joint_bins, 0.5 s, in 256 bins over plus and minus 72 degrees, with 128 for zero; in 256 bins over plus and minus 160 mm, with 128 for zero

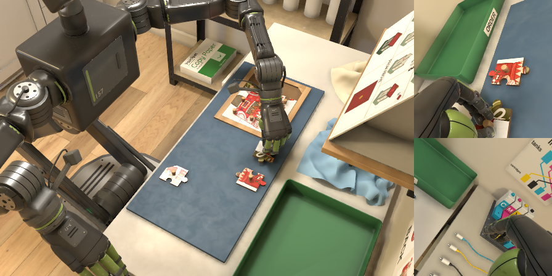R joints 81 79 -43 99 -97 93 -163, 441 -449 226, 0 0 -100, 100 0 0, 96, tips 15 -12 123, 21 106 124, 4 106 125, -13 107 122, -28 104 102. L joints 97 40 -101 91 93 -47 5, 558 107 42, -1 0 -100, -68 73 0, 6, tips 15 -35 124, 23 -56 125, 6 -57 124, -10 -41 64, -21 -39 57. Torso joints 280. Base. Camera 792 -642 1010, -32 55 -77, 86 50 0

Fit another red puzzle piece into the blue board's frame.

128 128 128 128 128 128 128 255 128 128 128 128 128 128 128 128 128 128 128 128 128 128 128 130 128 130 128 130 125 128 6 128 128 128 128 128 128 128 128 128 128 128 128 128 128 128 128 128 128 128
